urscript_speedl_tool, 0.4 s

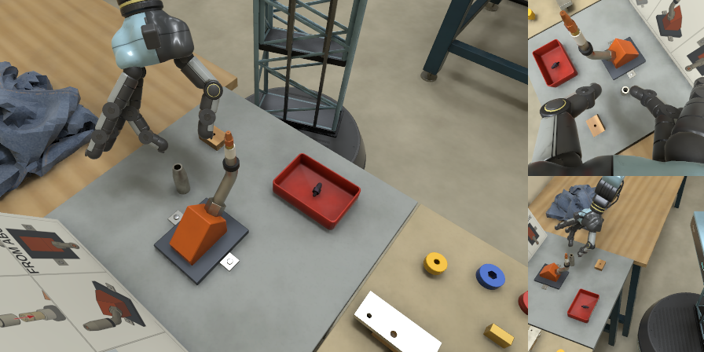R -126 437 407, 24 80 -56, -95 8 -30, 49, tips 0 -37 176, 30 125 157, 0 35 178, -30 122 160. Camera 564, 1 80 59, 100 -1 0

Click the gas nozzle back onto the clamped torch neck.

speedl(in_tool([-0.059, 0.055, 0.044, 0.01, 0.22, -0.46]), a=5)
rq_move(173)
set_thumb([0.000, 0.000, 0.000])
set_index([0.000, 0.000, 0.000])
set_middle([0.000, 0.000, 0.000])
set_ring([0.000, 0.000, 0.000])
